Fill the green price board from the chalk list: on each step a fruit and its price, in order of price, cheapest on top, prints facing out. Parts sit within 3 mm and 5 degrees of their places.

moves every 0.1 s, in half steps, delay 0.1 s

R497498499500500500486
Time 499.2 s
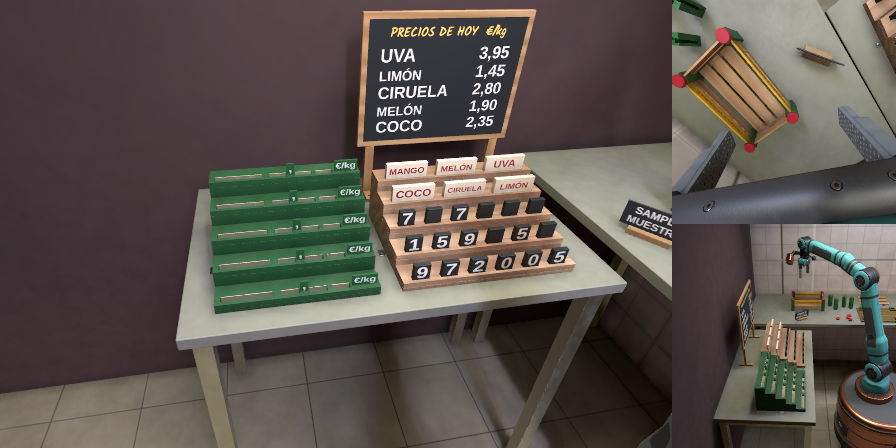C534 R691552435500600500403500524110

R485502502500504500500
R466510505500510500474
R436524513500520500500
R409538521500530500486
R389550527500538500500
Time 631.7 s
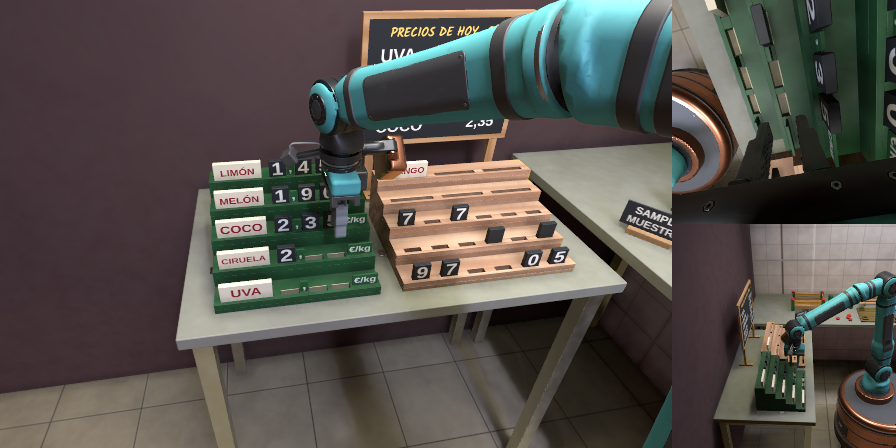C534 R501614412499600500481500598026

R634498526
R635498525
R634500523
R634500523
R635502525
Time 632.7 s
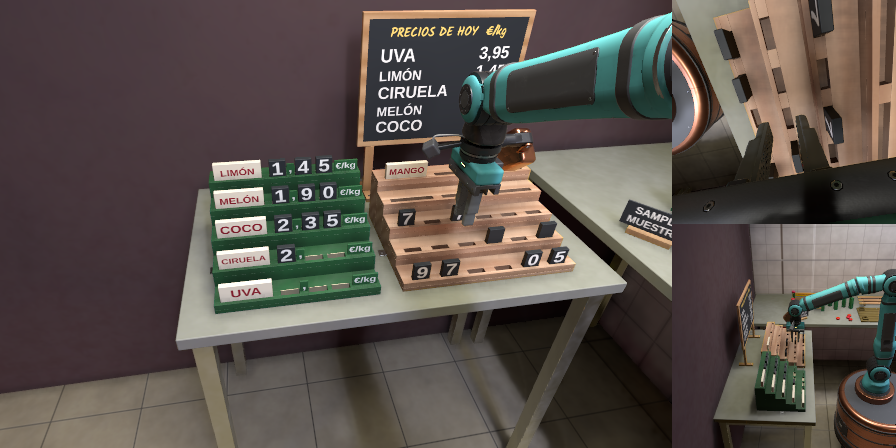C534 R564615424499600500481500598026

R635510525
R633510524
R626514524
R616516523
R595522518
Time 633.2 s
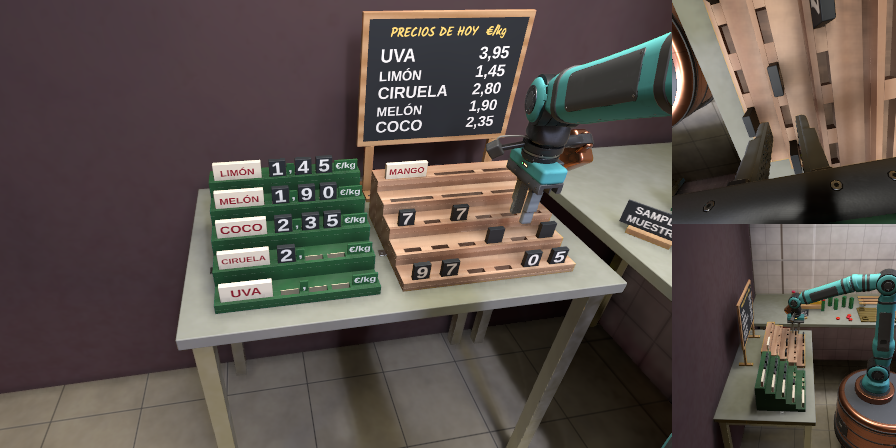C534 R594617430499600500481500598026

R571526513
R543532508
R520534503
R504536500500500500500
R499534498
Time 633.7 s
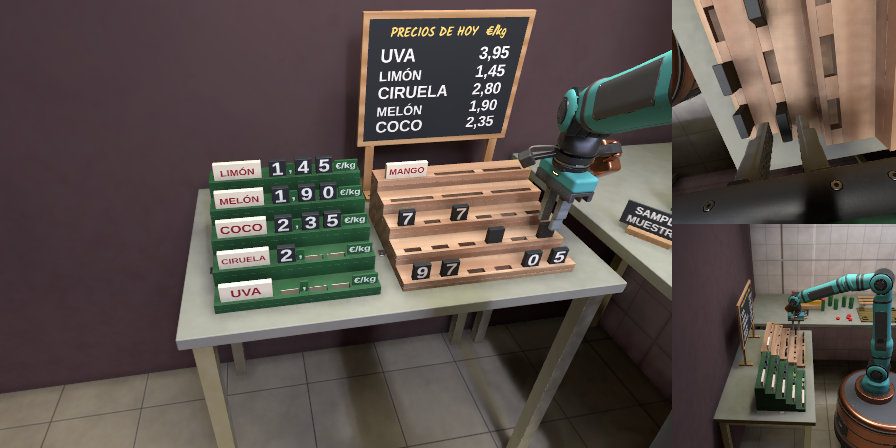C534 R609623433499600500481500598026

R499522498
hold
hold
hold
R499498498500500500474
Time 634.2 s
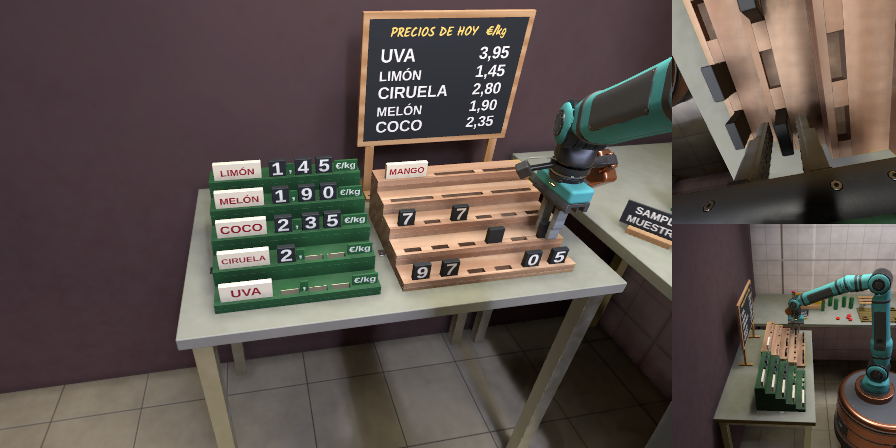C534 R609629433499600500481500598026

hold
hold
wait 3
R500482500
R497464499500498500500
R484448495502488499500
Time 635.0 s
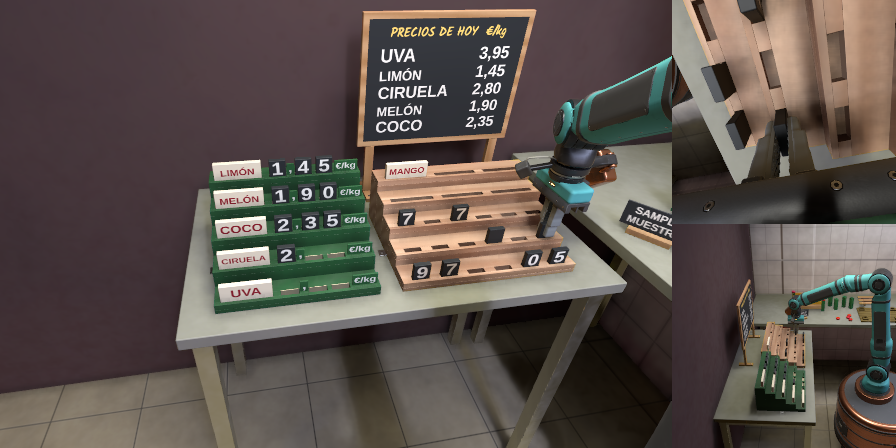C534 R609629433499600500481500598010

R463444491500474500500
R439448486500456500500
R420450483500440500500
R403456478501426502500
R391460476501418502500
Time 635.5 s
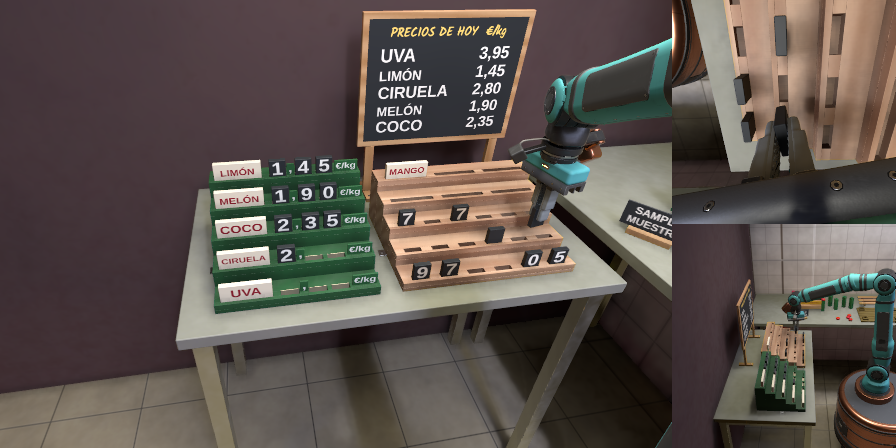C534 R602618432500600500463500593010

R382468474499412503500
R375474473498406501500
R373482473498402501500
R368486473501400502500
R368490473499400503500
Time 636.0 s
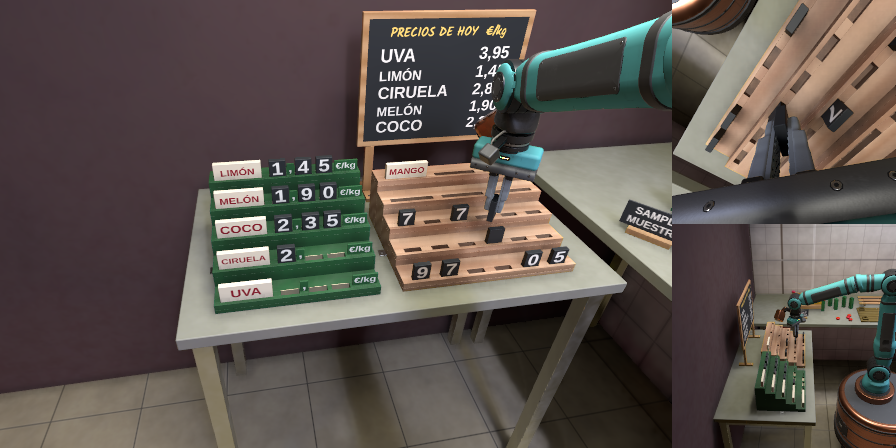C534 R573610426501600499409501541010

R367494471499400503500
R367498471499400503500
R367500471499398503500
R368502473499398503500
R368504473499398503500
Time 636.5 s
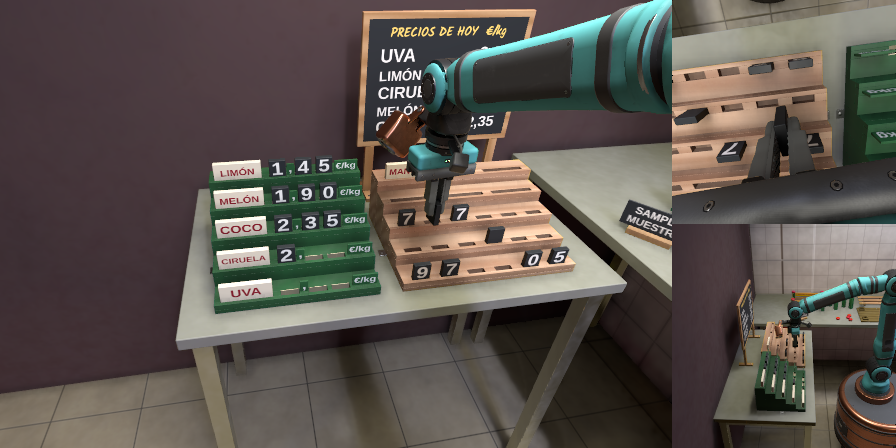C534 R543609420501600500407501464010

R368506473499400503500
R367510471498400501500
R370514472498400501500
R373520473498402501500
R383526476499410503500
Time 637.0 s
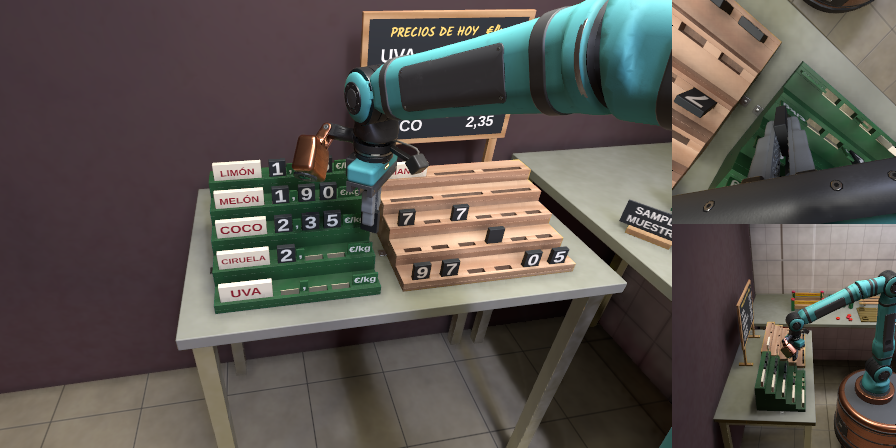C534 R513611414501600500461500408010

R396530478499422503500
R422534484499442503500
R450536489498462501500
R476534493
R491528496
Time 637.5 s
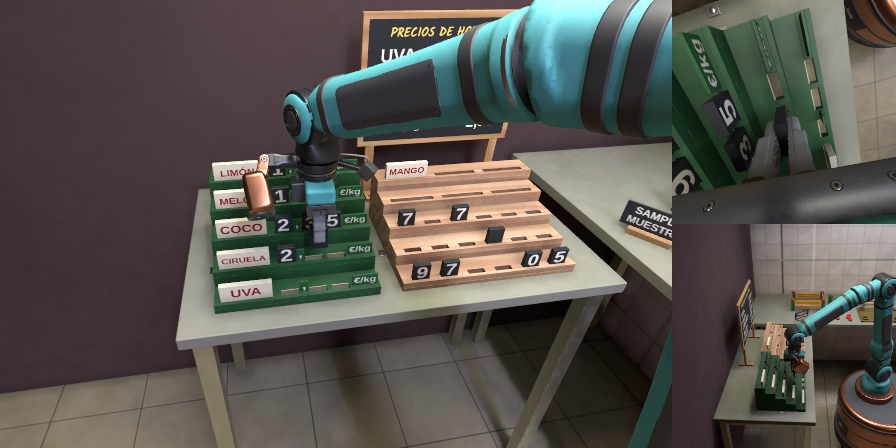C534 R491618410501600500516500401010

R498516497
R499506498501500502500
hold
hold
hold
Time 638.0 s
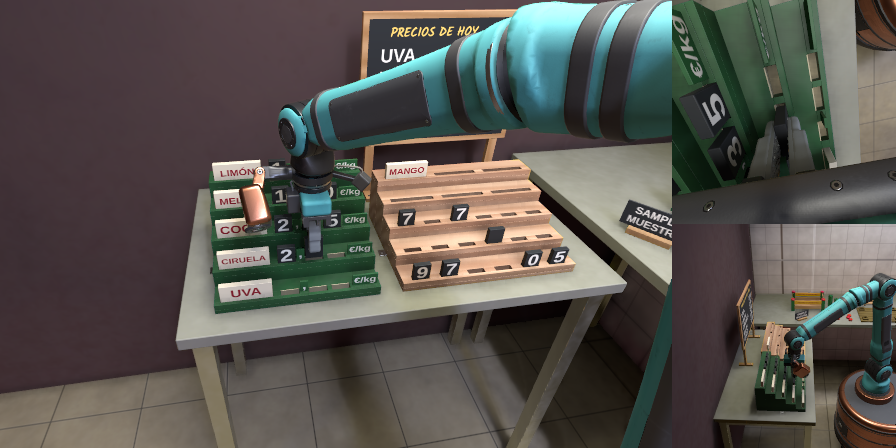C534 R490622409500600500519500402010

R502500499
R503504498
R503508498
R502508499
R502508499
R501508497
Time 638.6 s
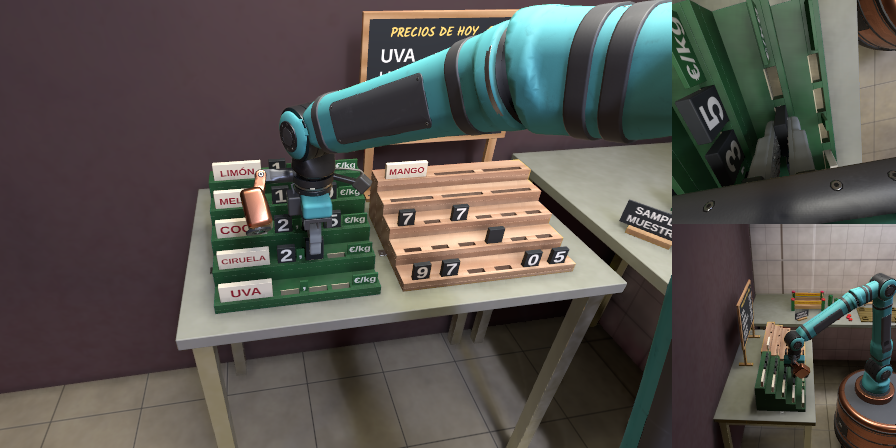C534 R490624409500600500519500402010

R501510497
R501510497
R502506499
R502502499
hold
